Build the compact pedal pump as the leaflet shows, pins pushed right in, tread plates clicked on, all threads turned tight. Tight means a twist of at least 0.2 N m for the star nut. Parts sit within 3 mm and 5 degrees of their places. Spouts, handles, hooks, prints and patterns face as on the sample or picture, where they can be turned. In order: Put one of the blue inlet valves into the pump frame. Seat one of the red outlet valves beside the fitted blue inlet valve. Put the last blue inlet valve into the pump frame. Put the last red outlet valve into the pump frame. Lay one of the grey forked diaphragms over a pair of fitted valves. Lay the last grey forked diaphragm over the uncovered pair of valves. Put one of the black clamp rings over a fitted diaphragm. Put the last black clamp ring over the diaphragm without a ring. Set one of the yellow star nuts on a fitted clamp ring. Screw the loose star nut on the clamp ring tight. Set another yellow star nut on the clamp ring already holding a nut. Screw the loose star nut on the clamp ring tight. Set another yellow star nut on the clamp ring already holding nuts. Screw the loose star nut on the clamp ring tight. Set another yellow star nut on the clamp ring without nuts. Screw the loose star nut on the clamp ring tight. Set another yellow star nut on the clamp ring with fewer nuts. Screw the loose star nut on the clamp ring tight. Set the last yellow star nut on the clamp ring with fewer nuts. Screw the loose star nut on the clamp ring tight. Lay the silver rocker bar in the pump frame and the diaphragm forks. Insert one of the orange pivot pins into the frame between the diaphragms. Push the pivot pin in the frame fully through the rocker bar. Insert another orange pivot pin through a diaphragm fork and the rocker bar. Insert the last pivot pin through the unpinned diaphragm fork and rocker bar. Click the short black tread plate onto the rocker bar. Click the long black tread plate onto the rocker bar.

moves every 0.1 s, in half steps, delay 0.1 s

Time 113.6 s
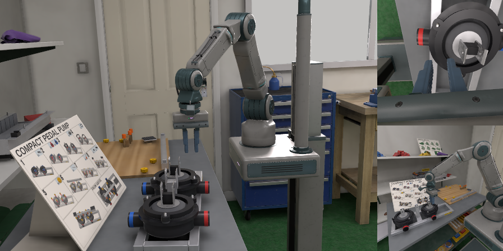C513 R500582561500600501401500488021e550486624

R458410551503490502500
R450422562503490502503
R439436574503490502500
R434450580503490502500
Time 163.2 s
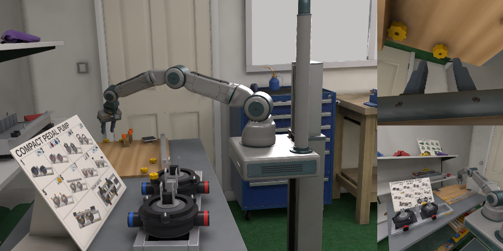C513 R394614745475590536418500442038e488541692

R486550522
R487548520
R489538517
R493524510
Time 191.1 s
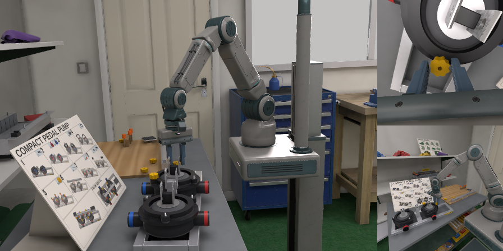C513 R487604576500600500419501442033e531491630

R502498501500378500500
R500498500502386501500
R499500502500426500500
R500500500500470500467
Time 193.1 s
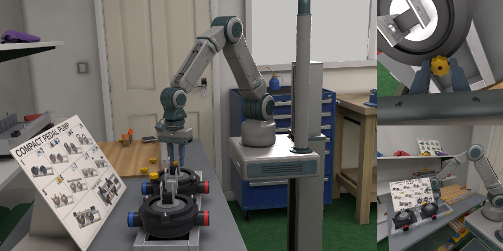C513 R488604577501600501422500562028e539491622

R498502499499622502500e525504474
R498502499499622502500
R498502499499622502500
R500502500499622502500
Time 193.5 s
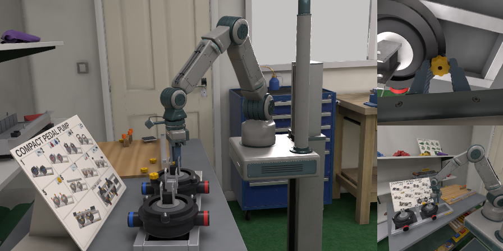C513 R488604577501600501497499600028e544492617

R499502502499622502500
R499502502499622502500
R499502502499622502500e529510469
R499502502499622502500
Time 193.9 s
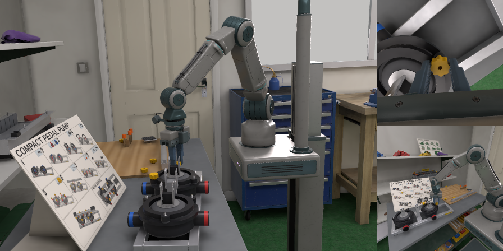C513 R488604576501600500574499567028e549493612

R500502503500622503500
R500502503502620501500
R500504503502622501500
R502504504502622501500
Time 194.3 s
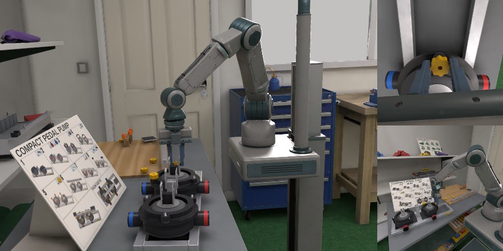C513 R487604576501600500599499487028e554496605

R503504502502622501500
R503504502502614501500
R503504502502574501500e522518471
hold
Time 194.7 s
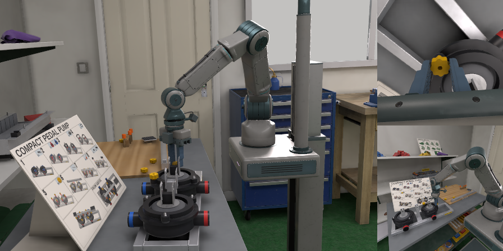C513 R487604576500600500558500419028e559500600

hold
hold
R503504502503500500510
R503504502501500498505
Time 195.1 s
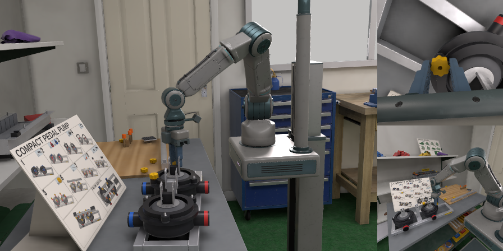C513 R487604576500600500554500416028e559500599

hold
R502500501502498501500
R500500500502472501500
R500500500500428500500
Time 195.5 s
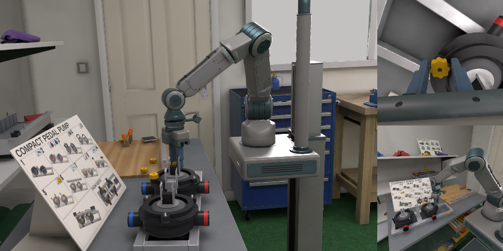C513 R488605577500600500555500416033e559500599

R499500502500394500500
R499498502500380500500
R500498500500378500500
R497498500498378499500
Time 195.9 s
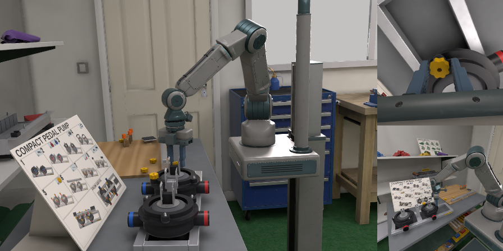C513 R488605577500600501597500475033e554496606

R499500502500378500500
R500500500500378500500
R501498498500378500500e481492525
R500498500500378500500
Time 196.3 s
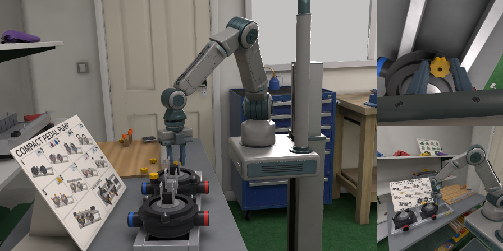C513 R488605576500600500581500558033e548493612

R499500502500378500500
R499500502500380500500
R499500502500380500500
R500498500500378500500
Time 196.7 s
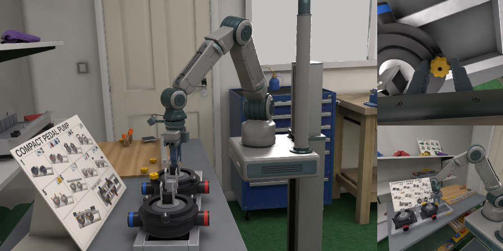C513 R487605577500600500509500600033e543492618

R500498500500378500500
R500500500500378500500
R500502500502378501500
R500500500502378501500
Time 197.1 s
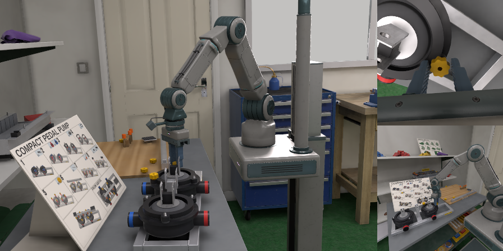C513 R487605577500600500430500571033e538491623

R500500500500378500500
R499498502501380498500e481500518
R499500502500380500500
R500500500500378500500
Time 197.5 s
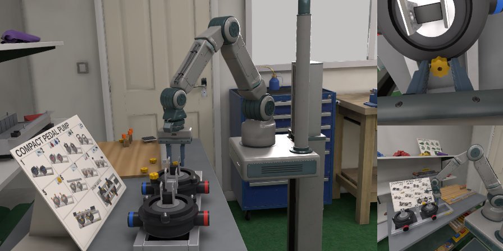C513 R487605577500600500400500493033e534491627

R502500501502378501500
R500500500502378501500
R500500500500378500500
R499500502500378500500
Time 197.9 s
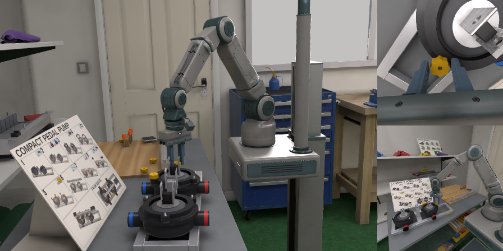C513 R488605576500600501441500419033e529492632

R499500502500404500500
R502500501500450500500
R500500500500486500467
hold
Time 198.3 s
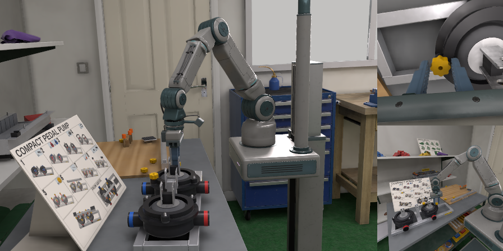C513 R487605577500600500492500400033e526492634

hold
hold
R500500500500526500500
R500500500500572500500
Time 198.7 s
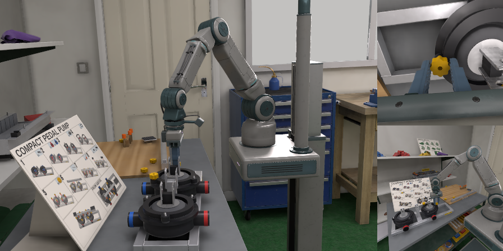C513 R487605577500600500491500400029e527492634

R500500500500606500500e527494475
R500500500500616500500
R500500500498618499500
R500500500498618499500
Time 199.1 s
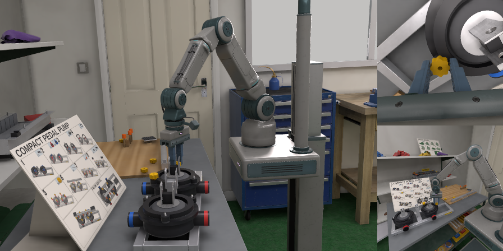C513 R487605577500600500427500431029e532491629

R501500498500618500500
R501500498500618500500
R501500498500620500500
R498500499500620500500
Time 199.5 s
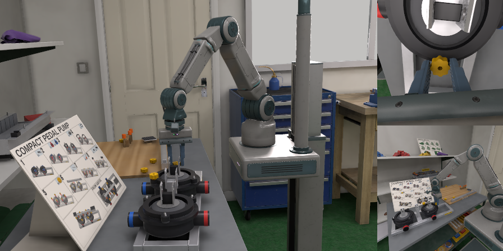C513 R488605577500600501400500509029e536491625

R498500499499618502500e525500474
R498500499499618502500
R498500499499618502500
R498500499499618502500
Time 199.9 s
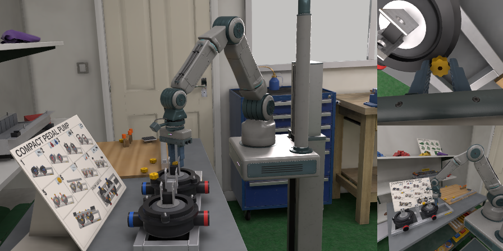C513 R488605577500600501440500580029e541491620

R498500499499618502500
R498500499499620502500
R500500500499620502500
R500500500499620502500e529508472
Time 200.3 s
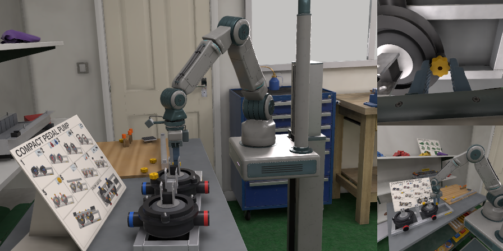C513 R488605577501600500520499598029e545492616

R500500500499594502500
R499500502500550500500
hold
R499500502500504500500
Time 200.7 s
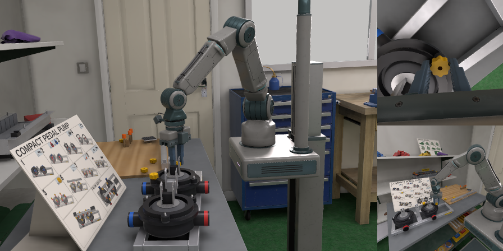C513 R488605576500600500566500575029e548493613

hold
R499500502500516500500
R499500502500540500500
R500500500500558500500
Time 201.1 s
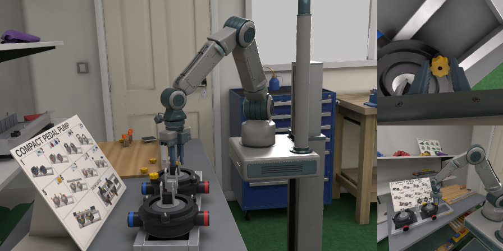C513 R488605576501600500571499570029e548493612

R500500500500566500500
R502500501500554500500
R502500501500530500500
hold
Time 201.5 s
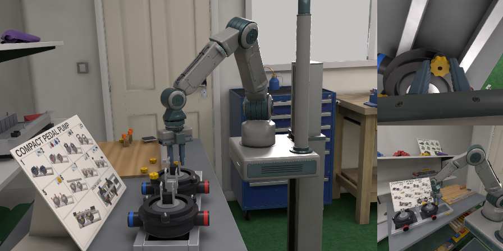C513 R487605576500600500592500539028e550494610

hold
R500500503500502500510
hold
hold
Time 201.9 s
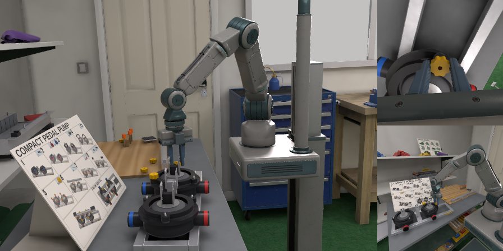C513 R487605577500600500593500538038e550494610

hold
hold
hold
R500484500
R499468502
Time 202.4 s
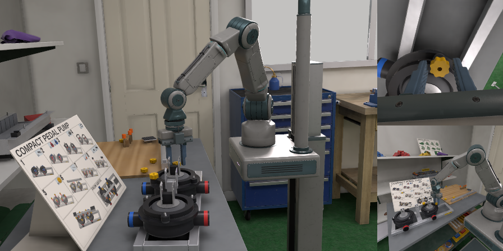C513 R487604577501600500593500537038e551494610

R494460511500498500500
R489462524502496501500
R478468549500492500500
R470476573500486500500
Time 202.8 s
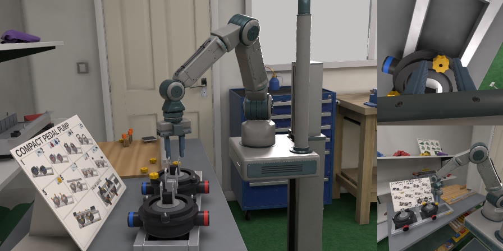C513 R485596581500600500592500540038e551490616

R460484592500484500500
R455488599500482500500
R454492603500482500500
R453494605500480500500
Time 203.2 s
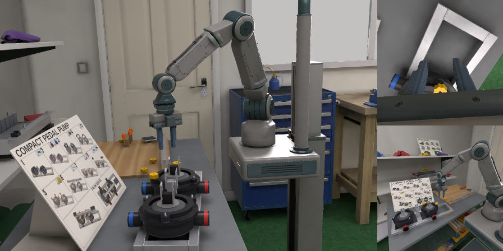C513 R477594601500600500586500551038e547487625

R453496605502478501500
R454498603502478501500
R454500603500478500500e469502524
R456502604501478498500
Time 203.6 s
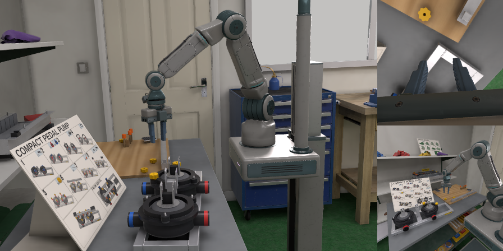C513 R467593622500600500577500564038e541486631

R454504603503476500500
R454504603502476501500
R454504606500476500500
R456504604500476500500
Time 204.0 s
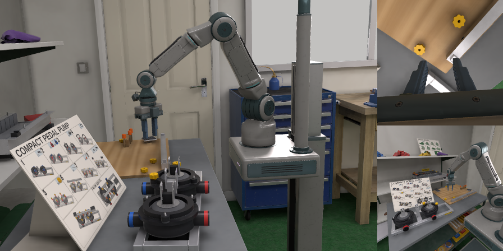C513 R458594644500600500565500576038e532488637

R454506603500476500500
R454506603500476500500
R454508603500476500500
R454508603502476501500
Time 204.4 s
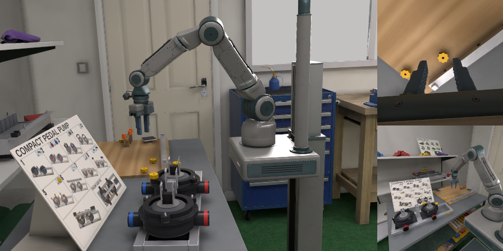C513 R449595665501600500551500586038e522492645

R454508603502474501500
R456508604502474501500
R457512603500476500500
R455512602500478500500
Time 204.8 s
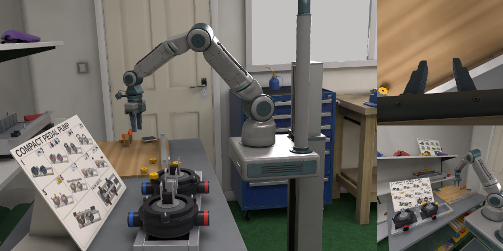C513 R439597686500600500535500594038e511498656

R455512602500478500500
R454512603502476501500e452548556
R456514604502476501500e454554558
R455516602500478500500
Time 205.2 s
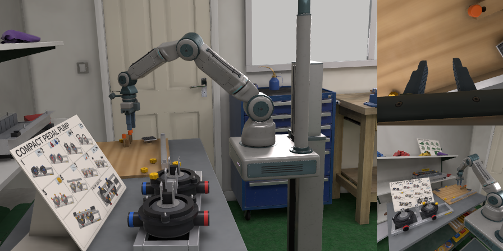C513 R430600707501600500519499598038e501508667

R455516602499480502500
R457518603499480502500
R458520601502482501500
R456522600502482501500
